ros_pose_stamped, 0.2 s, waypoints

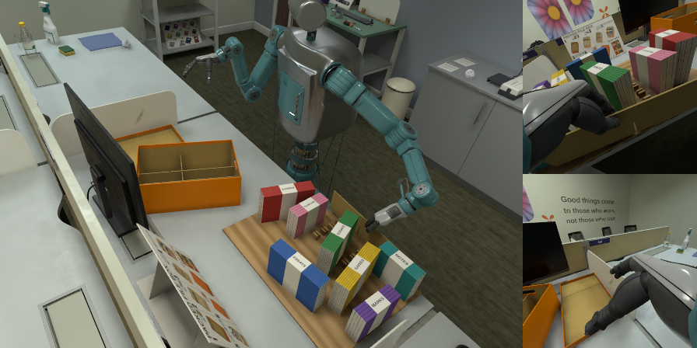R 495 -222 1062, 56 45 -70, 71 -69 12, 96, tips 15 -12 123, 21 106 124, 4 106 125. L 166 664 853, 12 -36 -93, -98 -17 -6, 0, tips 15 -40 124, 21 -53 126, 4 -54 125. Base. Camera 995 1278 1862, -38 -66 -65, -89 45 7
right_pose: {position: {x: 0.4952, y: -0.2219, z: 1.0624}, orientation: {x: -0.838, y: -0.382, z: -0.377, w: 0.098}}
right_gripper: {position: 0.0960}
right_thumb: {thumb_x: 0.0150, thumb_y: -0.0121, thumb_z: 0.1231}
right_index: {index_x: 0.0212, index_y: 0.1057, index_z: 0.1242}
right_middle: {middle_x: 0.0041, middle_y: 0.1064, middle_z: 0.1253}
left_pose: {position: {x: 0.1664, y: 0.6640, z: 0.8533}, orientation: {x: 0.747, y: -0.637, z: 0.165, w: 0.100}}
left_gripper: {position: 0.0000}
left_thumb: {thumb_x: 0.0152, thumb_y: -0.0396, thumb_z: 0.1238}
left_index: {index_x: 0.0208, index_y: -0.0526, index_z: 0.1256}
left_middle: {middle_x: 0.0040, middle_y: -0.0543, middle_z: 0.1248}
base: {forward: 0.0000, left: 0.0000, turn_left: 0.000}

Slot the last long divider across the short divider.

right_pose: {position: {x: 0.4952, y: -0.2220, z: 1.0624}, orientation: {x: -0.838, y: -0.382, z: -0.377, w: 0.098}}
right_thumb: {thumb_x: 0.0150, thumb_y: -0.0120, thumb_z: 0.1231}
right_index: {index_x: 0.0212, index_y: 0.1056, index_z: 0.1243}
right_middle: {middle_x: 0.0040, middle_y: 0.1063, middle_z: 0.1253}
left_pose: {position: {x: 0.1664, y: 0.6640, z: 0.8803}, orientation: {x: 0.747, y: -0.637, z: 0.165, w: 0.100}}
left_thumb: {thumb_x: 0.0172, thumb_y: -0.0530, thumb_z: 0.1187}
left_index: {index_x: 0.0200, index_y: -0.0425, index_z: 0.1216}
left_middle: {middle_x: 0.0043, middle_y: -0.0504, middle_z: 0.1230}
base: {forward: 0.0002, left: 0.0003, turn_left: 0.000}
